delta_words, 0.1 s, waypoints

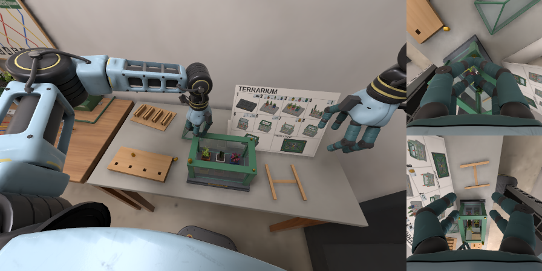R 351 315 236, 0 100 0, -15 0 -99, 60, tips 19 -38 131, 19 38 131, -19 38 131, -19 -38 131. L -15 444 357, -1 100 2, 69 -1 72, 0, tips 19 5 130, 19 -5 131, -19 -6 131, -19 6 131. Base. Head 15 53. Camera 636, 0 80 60, 100 0 0

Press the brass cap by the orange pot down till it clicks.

R right 1 away 1 ccw 1 open 1t500500500i500500500m500500500r500500500 L down 1 near 1 tipnear 1 tipright 1 open 3t500509500i500494499m500492499r500508499 B500500500 E497500
